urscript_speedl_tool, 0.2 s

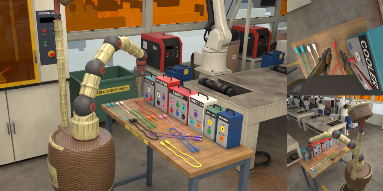R -33 834 2498, -8 98 17, 97 4 24, 27. Base. Camera 958, 0 34 94, 100 -1 0

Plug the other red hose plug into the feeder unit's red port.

speedl(in_tool([0.021, -0.012, 0.001, 0.08, -0.03, -0.39]), a=5)
rq_move(202)
set_base([0.000, 0.000, 0.00])
